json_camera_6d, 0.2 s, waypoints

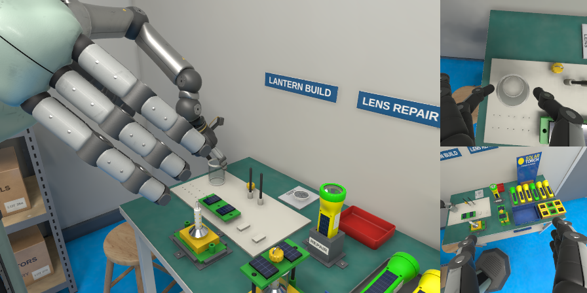R -71 -15 292, 60 52 61, 48 38 -79, 126, tips 0 -75 145, 23 74 147, 0 74 147, -23 74 147. L -15 51 1107, 34 70 63, 61 34 -71, 68, tips 0 44 144, 23 -102 129, 0 -42 146, -23 -103 129. Base. Camera 587, -2 -91 -41
{"right": {"position": [-0.071, -0.015, 0.292], "rotation": [0.638, -0.770, 0.023, 0.483, 0.376, -0.790], "gripper": 0.126, "thumb": [0.000, -0.075, 0.145], "index": [0.023, 0.074, 0.147], "middle": [0.000, 0.074, 0.147], "ring": [-0.023, 0.074, 0.147]}, "left": {"position": [-0.015, 0.051, 1.107], "rotation": [0.713, -0.626, 0.316, 0.613, 0.340, -0.713], "gripper": 0.068, "thumb": [0.000, 0.044, 0.144], "index": [0.023, -0.102, 0.129], "middle": [0.000, -0.042, 0.146], "ring": [-0.023, -0.103, 0.129]}, "base": [0.000, 0.000, 0.000]}

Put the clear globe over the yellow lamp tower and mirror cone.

{"right": {"position": [-0.072, -0.016, 0.292], "rotation": [0.637, -0.771, 0.023, 0.483, 0.376, -0.791], "gripper": 0.126, "thumb": [0.000, -0.075, 0.145], "index": [0.023, 0.074, 0.147], "middle": [0.000, 0.074, 0.147], "ring": [-0.023, 0.074, 0.147]}, "left": {"position": [-0.017, 0.062, 1.111], "rotation": [0.717, -0.624, 0.311, 0.607, 0.340, -0.718], "gripper": 0.058, "thumb": [0.000, 0.040, 0.144], "index": [0.023, -0.102, 0.130], "middle": [0.000, -0.037, 0.146], "ring": [-0.023, -0.102, 0.130]}, "base": [0.000, 0.000, -0.001]}
